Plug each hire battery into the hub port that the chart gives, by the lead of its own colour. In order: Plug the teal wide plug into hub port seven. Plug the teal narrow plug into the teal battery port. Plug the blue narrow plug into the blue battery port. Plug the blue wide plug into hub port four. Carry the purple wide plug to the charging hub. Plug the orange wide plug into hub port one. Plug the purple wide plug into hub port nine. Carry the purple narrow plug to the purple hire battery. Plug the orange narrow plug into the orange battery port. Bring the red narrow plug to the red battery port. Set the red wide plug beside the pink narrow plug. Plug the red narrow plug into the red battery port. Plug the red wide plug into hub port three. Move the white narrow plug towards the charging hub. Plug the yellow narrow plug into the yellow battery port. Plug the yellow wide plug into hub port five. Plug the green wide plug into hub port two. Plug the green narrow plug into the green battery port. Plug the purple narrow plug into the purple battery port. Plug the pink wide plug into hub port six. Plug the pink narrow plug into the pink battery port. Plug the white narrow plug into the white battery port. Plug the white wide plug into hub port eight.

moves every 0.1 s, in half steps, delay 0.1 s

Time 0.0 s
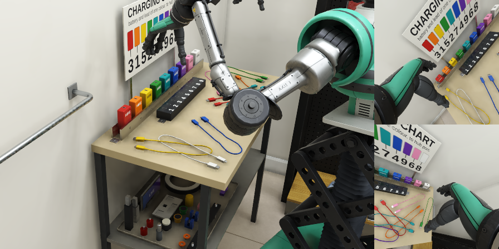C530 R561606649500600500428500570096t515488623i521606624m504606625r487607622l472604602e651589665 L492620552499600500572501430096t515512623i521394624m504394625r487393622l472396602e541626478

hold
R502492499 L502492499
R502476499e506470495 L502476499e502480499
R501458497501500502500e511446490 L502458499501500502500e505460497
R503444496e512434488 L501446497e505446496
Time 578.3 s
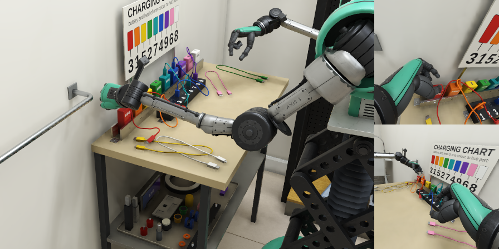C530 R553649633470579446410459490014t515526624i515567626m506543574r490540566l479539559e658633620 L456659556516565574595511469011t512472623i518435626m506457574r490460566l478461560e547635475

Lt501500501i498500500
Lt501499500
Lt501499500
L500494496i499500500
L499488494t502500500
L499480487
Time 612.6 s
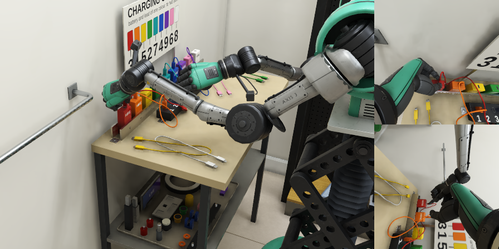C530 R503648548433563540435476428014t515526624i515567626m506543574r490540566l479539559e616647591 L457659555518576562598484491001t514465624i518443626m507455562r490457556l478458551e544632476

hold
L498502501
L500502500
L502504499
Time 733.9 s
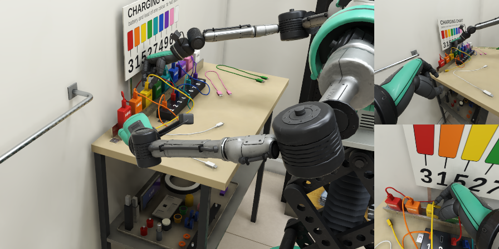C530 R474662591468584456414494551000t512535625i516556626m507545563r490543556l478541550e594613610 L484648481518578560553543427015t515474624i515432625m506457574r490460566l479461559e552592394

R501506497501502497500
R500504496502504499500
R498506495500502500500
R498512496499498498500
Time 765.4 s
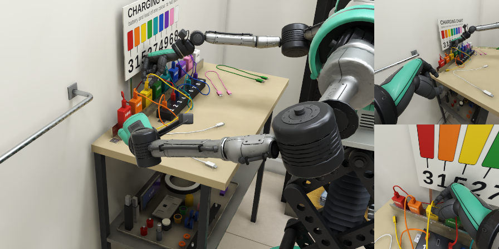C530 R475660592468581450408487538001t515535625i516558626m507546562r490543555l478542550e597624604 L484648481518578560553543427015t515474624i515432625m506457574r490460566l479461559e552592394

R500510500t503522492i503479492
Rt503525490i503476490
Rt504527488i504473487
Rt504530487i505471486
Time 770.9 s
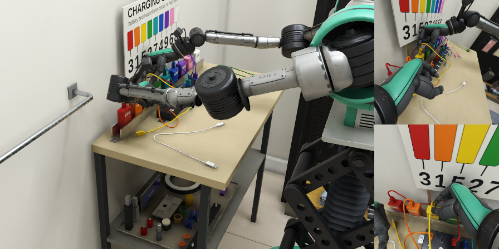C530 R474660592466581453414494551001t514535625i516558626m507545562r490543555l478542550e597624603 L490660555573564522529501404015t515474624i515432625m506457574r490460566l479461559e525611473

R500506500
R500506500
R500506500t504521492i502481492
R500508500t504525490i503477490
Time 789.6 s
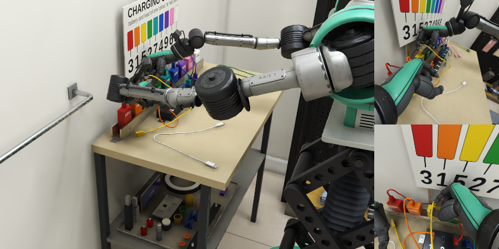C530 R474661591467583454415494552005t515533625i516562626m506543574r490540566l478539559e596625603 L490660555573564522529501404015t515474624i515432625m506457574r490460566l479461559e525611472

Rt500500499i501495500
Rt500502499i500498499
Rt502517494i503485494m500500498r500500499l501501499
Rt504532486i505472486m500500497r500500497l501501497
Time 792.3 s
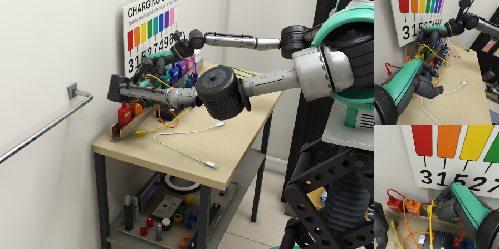C530 R474661591466582454415493552000t516537624i516558625m506545563r490543556l478542551e596625602 L490660554573564522529501404015t515474624i515432625m506457574r490460566l479461559e525611472

R498518501501494497500
R500520500
R500520500499498498500
hold
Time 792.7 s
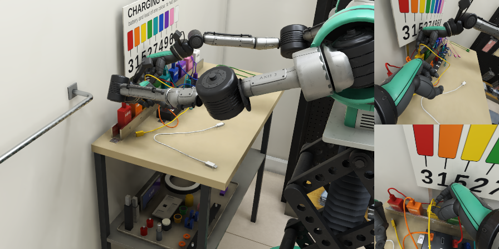C530 R474662591467582453413493549000t518537624i516558625m506545563r490543556l478542551e595624602 L490660554573564522529501404015t515474624i515432625m506457574r490460566l479461559e525611472

hold
hold
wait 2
R500520500500498496500t503539478i509461475
R501520502
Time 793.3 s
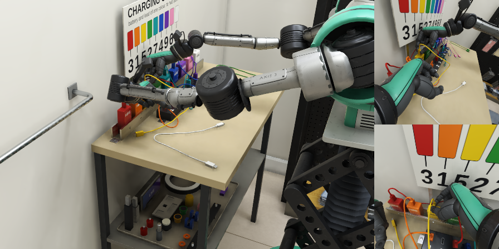C530 R474662591467582453413493548000t518537624i516558625m506545563r490543556l478542551e595624602 L490660554573564523529501404015t515474624i515432625m506457574r490460566l479461559e525611472

R502520504501498497500
R503520503501498497500
R503520501
Rt502538478
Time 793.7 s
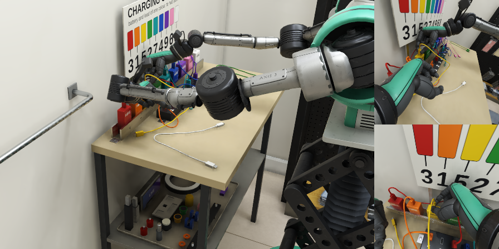C530 R474662591469582452412493547000t518538624i516558625m506545563r490543556l478542551e595624602 L490660554573564523529501404015t515474624i515432625m506457574r490460566l479461559e525611472

hold
R503520501
hold
hold
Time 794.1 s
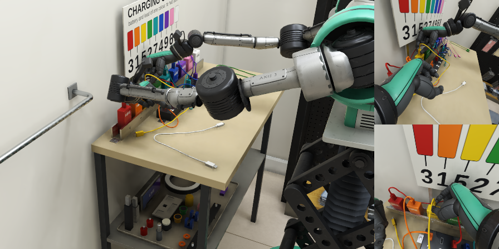C530 R474662591469582452412493547000t518538623i516559625m506545563r490543556l478542551e595624603 L490660554573564523529501404015t515474624i515432625m506457574r490460566l479461559e525611472

Rt501537479i509460474
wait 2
R500522500501496497500
R500524500501492497500
R501524502501492497500
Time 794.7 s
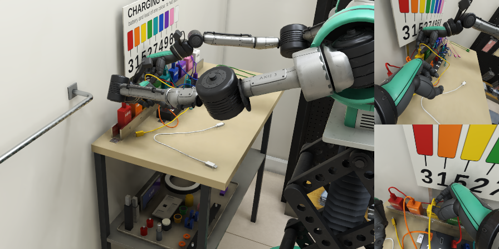C530 R474662591469582452411493546000t518538623i516559625m506545563r490543556l478542551e595624602 L490660554573564523529501404015t515474624i515432625m506457574r490460566l479461559e525611472

R502524504500494496500
R503526501500496496500
R504526498501496497500t500537479
hold
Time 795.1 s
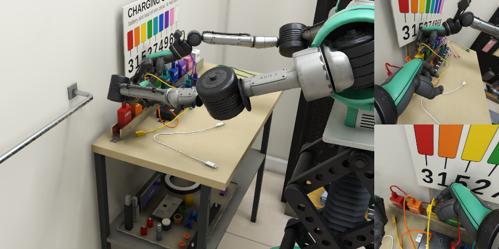C530 R474662592471582450409493542000t518538623i516559625m506545563r490543556l478542551e594623602 L490660554573564523529501404015t515474624i515432625m506457574r490460566l479461559e525611472

R503526501502498495500
Rt499536480i509459474
hold
hold
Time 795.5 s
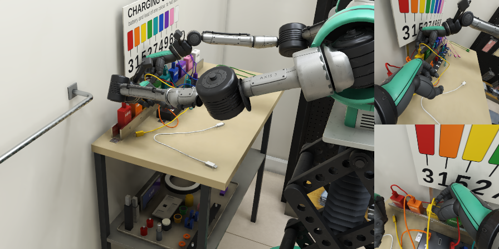C530 R474662592472582450409493540000t518538623i516559625m506545563r490543556l478542551e594623602 L490660554573564523529501404015t515474624i515432625m506457574r490460566l479461559e525611472

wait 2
Rt499538478i509458471
R504524498i509457471
hold
R504526500
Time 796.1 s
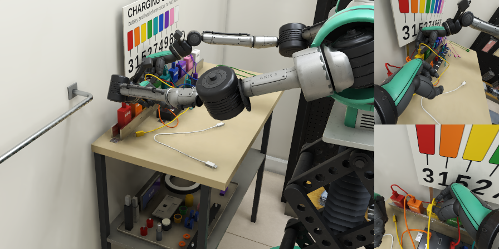C530 R474662591472582450409493540000t517539623i516559625m506545563r490543556l478542551e594623602 L490660554573564523529501404015t515474624i515432625m506457574r490460566l479461559e525611472

R504526500
R504526498
hold
R503524501
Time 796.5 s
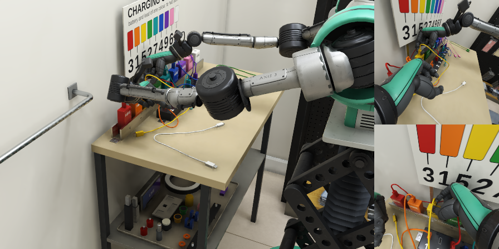C530 R474663591472582450409493540000t516539623i516559625m506545562r490543556l478542551e594623602 L490660554573564523529501404015t515474624i515432625m506457574r490460566l479461559e525611472

hold
hold
hold
hold
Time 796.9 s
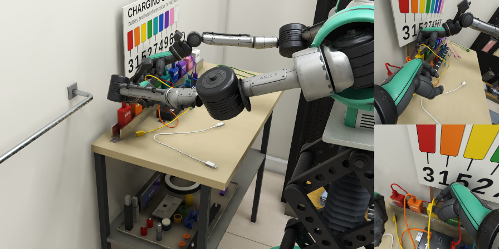C530 R474663591472582450409493540000t516539623i516559625m506545562r490543556l478542551e594623602 L490660554573564523529501404015t515474624i515432625m506457574r490460566l479461559e525611472

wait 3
R504524500
hold
hold
R503526503
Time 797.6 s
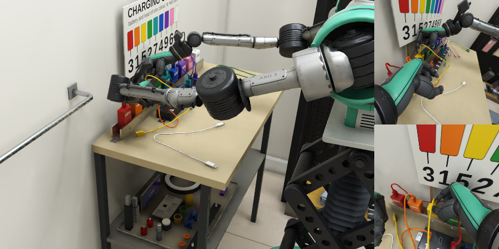C530 R474663591472582450409493540000t516539623i516560625m506545562r490543556l478542551e594623602 L490660554573564523529501404015t515474624i515432625m506457574r490460566l479461559e525611472

hold
R503526501
R503526501
hold
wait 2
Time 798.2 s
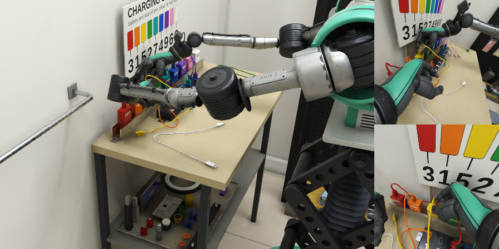C530 R474663591472582450409493540000t516539623i517559625m506545562r490543556l478542551e594623602 L490660554573564523529501404015t515474624i515432625m506457574r490460566l479461559e525611472

hold
R503526501t501539477i509455468
Rt502540476i509454467
hold
R505526502
R503526503
Rt506542473i509455471
R501526502
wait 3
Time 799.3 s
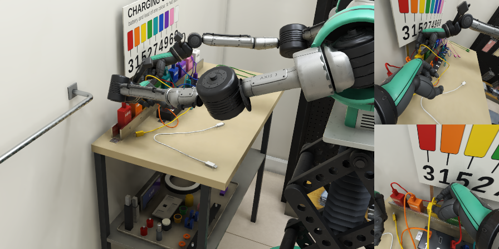C530 R474664591472582450409493540000t517540623i516561625m506545562r490543556l478542551e594624602 L490660554573564523529501404015t515474624i515432625m506457574r490460566l479461559e525611472

R501524502
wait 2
R499512503t505537477i509458474m500500501r500500501l500500501
R499502503t501519491i504474489m500500504r500500503l500500503
R499502503t499496500i500496499m500499509r500498508l501498507
R500502504t498488502i499505501m500499506r500499506l501498504 L498500501
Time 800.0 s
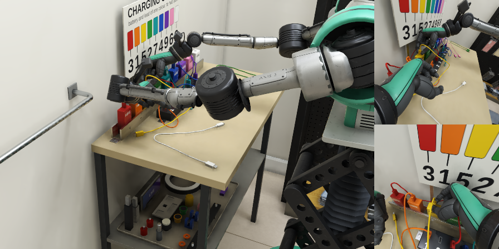C530 R474663591473583451408494540000t517539623i516560625m506545565r490542558l478542553e594623602 L490660554573564522529501404015t515474624i515432625m506457574r490460566l479461559e525611472

R502496505500500500500t498488502i498506501r500499503l500499502
R504488505t499490501i499507500m500500502r500500502l500500502
R508474508t500497500i500502500r500500502
R510464513m500500502r500500502e509486520
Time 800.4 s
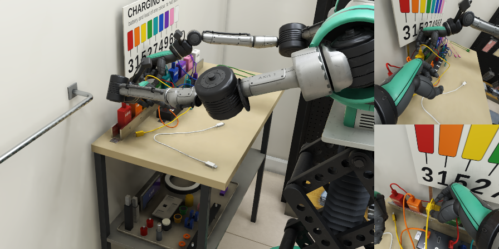C530 R475662592473583450408494540014t515526624i515566625m507544571r490541564l478540557e594623603 L490660555573564522529501404015t515474624i515432625m506457574r490460566l479461559e525611472

R514450516t500502500m500500502r500500502l500500501e513480525
R517440519m500500502
R522428521m500500502r500499501
R530428519l501500501
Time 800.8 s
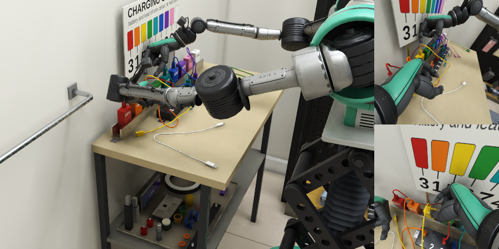C530 R477653595473583451409494540012t515528624i515566626m507543573r490541566l478540559e597620607 L490660555573564522529501404015t515474624i515432625m506457574r490460566l479461559e525611473

R548446510501496502500
R566470495500494504500l501499501
R584496483500492504500
R597510473501490506500
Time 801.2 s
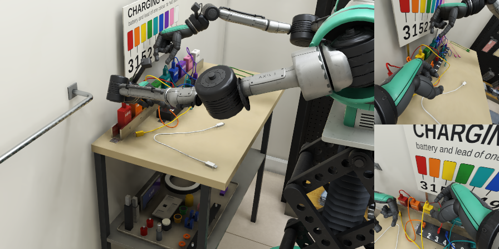C530 R489641597472582451408492538012t515528624i515566626m507543574r490540566l479539560e606618614 L490660555573564522529501404015t515474624i515432625m506457574r490460566l479461559e525611473

R604518468502488505500e603498531
R604520468501488508500e604486529
R602520468501488508500
R596518469501490506500
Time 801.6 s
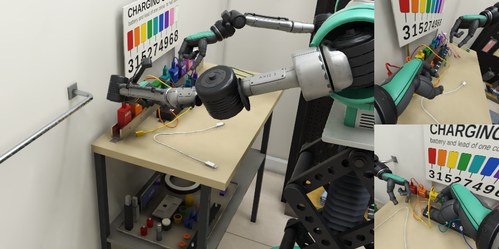C530 R510644590472582450406486531012t515528624i515566626m507543574r490540566l479539560e627618620 L490660555573564522529501404015t515474624i515432625m506457574r490460566l479461559e525611473

R575514476500492504500
R552510484499494503500
R526506491
R509504496500498500500
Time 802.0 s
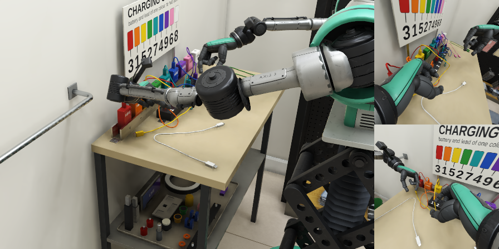C530 R524646586471581450405483526012t515528624i515566626m507543574r490540566l479539560e643612623 L490660554573564522529501404015t515474624i515432625m506457574r490460566l479461559e525611473

hold
R500500500
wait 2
R498498501
R495496504503498501500
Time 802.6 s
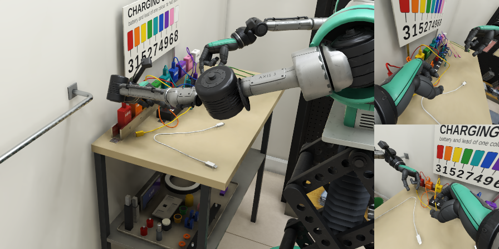C530 R525647585472581449405483525012t515528624i515566626m507543574r490540566l479539560e644611624 L490660555573564522529501404015t515474624i515432625m506457574r490460566l479461559e525611473

R490492513507498501500e493514494
R485488526509496500500e490530487
R484482538512492501500e486540482
R488480547512490503500e485546476
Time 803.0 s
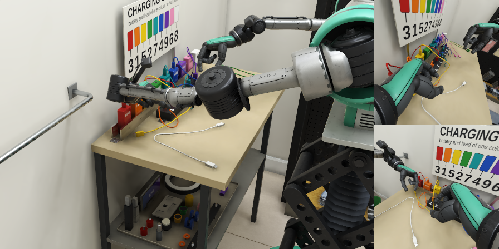C530 R523645588472583452405481523012t515528624i515566626m507543574r490540566l479539560e643614622 L490660554573564522529501404015t515474624i515432625m506457574r490460566l479461559e525611473

R495482554512488503500e486554469
R506484563510486502500e486558463
R520492565506482504500e488560457
R535500565501480508500e493558453
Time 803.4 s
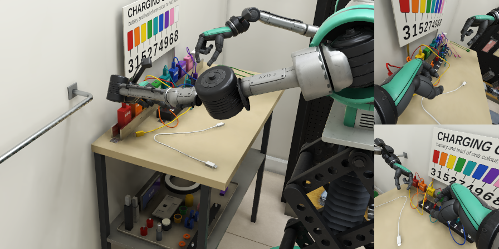C530 R522642600475587457403478513012t515528624i515566626m507543574r490540566l479539560e640625616 L490660554573564522529501404015t515474624i515432625m506457574r490460566l479461559e525611473

R547510562499478512500e495556450
R558518558497480514500e497550449
R562524547496482515500e500544450
R560526537494484516500e500536456
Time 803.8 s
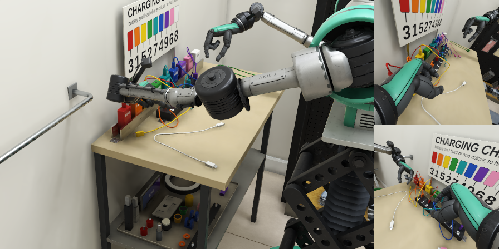C530 R531643613474584453405470499012t515528624i515566626m507543574r490540566l479539560e639637606 L490660555573564522529501404015t515474624i515432625m506457574r490460566l479461559e525611472

R553526527496486515500e501528462
R541520519497490512500e501518473
R524512509499494507500e502510484
R510504502
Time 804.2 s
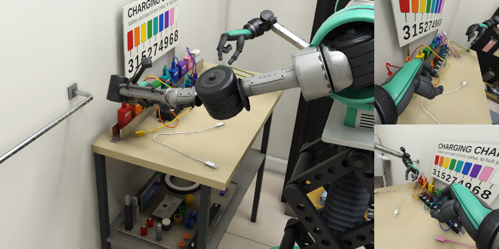C530 R543648620470579447409460491012t515528624i515566626m507543574r490540566l479539560e639643597 L490660555573564522529501404015t515474624i515432625m506457574r490460566l479461559e525611472

hold
R500498500500500500500
hold
hold
B500496500
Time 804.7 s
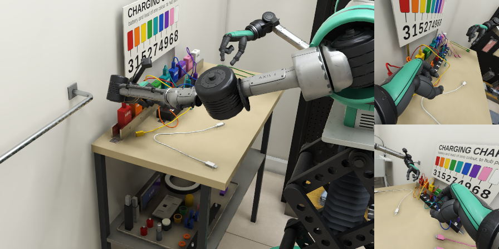C530 R544649620469579447410458490012t515528624i515566626m507543574r490540566l479539560e639643597 L490660555573564522529501404015t515474624i515432625m506457574r490460566l479461559e525611472

B500488500
B499478500
B499469500
B499461500
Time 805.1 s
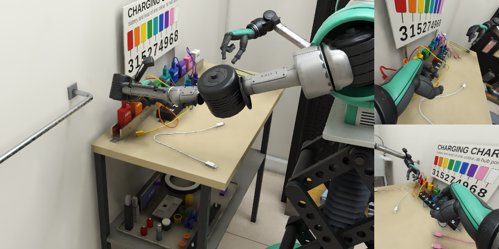C530 R546648625470579447409459490012t515528624i515566626m507543574r490540566l479539560e641643601 L492661559573564523529501404015t515474624i515432625m506457574r490460566l479461559e527611477

B499455500
B499450500
B499446500
B499444500
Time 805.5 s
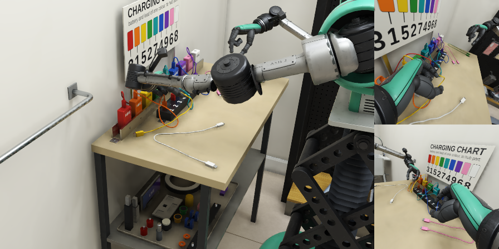C530 R555649643469579447410458490012t515528624i515566626m507543574r490540566l479539560e649643618 L501660578573564523529501404015t515474624i515432625m506457574r490460566l479461559e534611493

B499444500
B499445500
B499447500
B499451500
